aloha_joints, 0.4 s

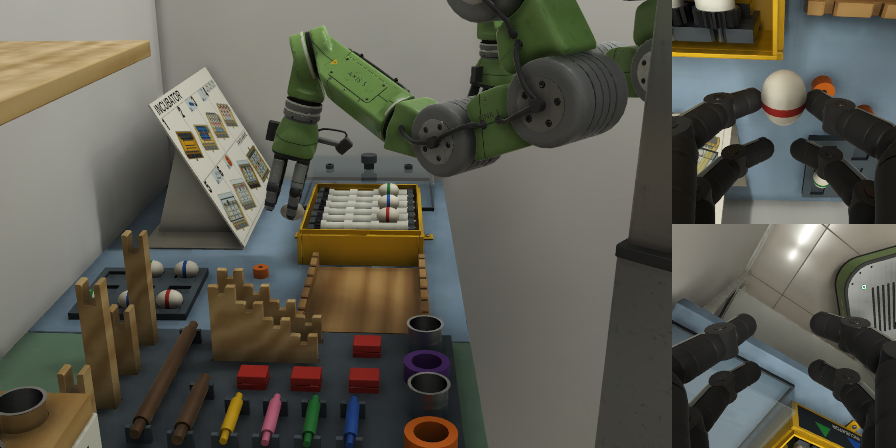R joints 20 -25 94 45 117 152 -69, 450 -332 988, 0 0 -100, -97 24 0, 34, tips 18 -25 147, 18 25 147, -18 25 147, -18 -25 146. L joints -4 -35 89 57 35 -126 -3, 482 214 951, 18 16 -97, -67 75 0, 25, tips 19 20 147, 18 -21 147, -18 -14 145, -18 13 144. Torso joints 741. Base. Camera -457 1001 1363, 67 -65 -34, -70 -71 -2
[-0.066, -0.618, 1.554, 1.003, 0.605, -2.204, -0.046, 0.20, 0.019, 0.020, 0.147, 0.018, -0.021, 0.147, -0.018, -0.014, 0.145, -0.018, 0.013, 0.144, 0.346, -0.435, 1.639, 0.788, 2.034, 2.646, -1.210, 0.27, 0.018, -0.025, 0.147, 0.018, 0.025, 0.147, -0.018, 0.025, 0.147, -0.018, -0.025, 0.146, 0.741, 0.000, 0.000, 0.000]

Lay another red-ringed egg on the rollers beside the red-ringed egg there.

[-0.351, -0.716, 1.653, 0.974, 0.609, -2.250, 0.254, 0.08, 0.019, 0.014, 0.145, 0.018, -0.011, 0.144, -0.018, -0.014, 0.145, -0.018, 0.012, 0.144, 0.347, -0.434, 1.638, 0.789, 2.036, 2.646, -1.210, 0.27, 0.018, -0.025, 0.147, 0.018, 0.025, 0.147, -0.018, 0.025, 0.146, -0.018, -0.025, 0.146, 0.741, 0.000, 0.000, 0.000]
